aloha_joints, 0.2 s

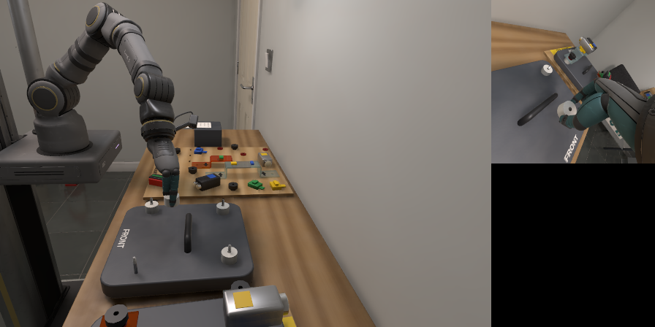R joints 4 40 -51 94 16 29 28, 415 -393 124, 0 1 -100, 19 -98 -1, 14, tips 13 20 104, 12 56 105, 6 37 53. Torso joints 579. Base. Camera 478 -911 424, 14 90 -40, 99 -14 5
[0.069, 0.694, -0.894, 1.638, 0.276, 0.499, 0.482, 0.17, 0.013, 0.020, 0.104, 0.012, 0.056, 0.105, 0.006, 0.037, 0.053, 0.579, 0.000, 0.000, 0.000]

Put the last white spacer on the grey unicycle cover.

[0.309, 0.811, -0.844, 1.458, 0.336, 0.545, 0.462, 0.01, 0.013, 0.031, 0.102, 0.014, 0.045, 0.102, 0.006, 0.037, 0.053, 0.579, 0.000, 0.000, 0.000]
